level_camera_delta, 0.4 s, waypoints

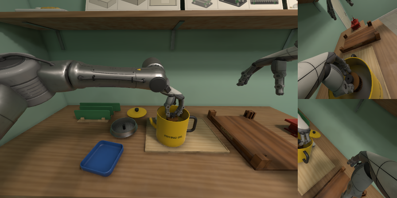R 433 118 381, 0 100 0, -24 0 97, 104, tips 9 -10 133, 25 112 135, 7 113 135, -11 113 131. L 115 258 404, -2 100 1, -90 -1 -44, 33, tips 15 -26 134, 26 -75 136, 7 -75 135, -11 -43 71. Base. Head -14 24. Camera 410, 0 41 91, 100 0 0

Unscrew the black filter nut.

R500501501500500500500 L501500499499599500491t501496500i500507500m500505500r500500500 B500500500 E499501
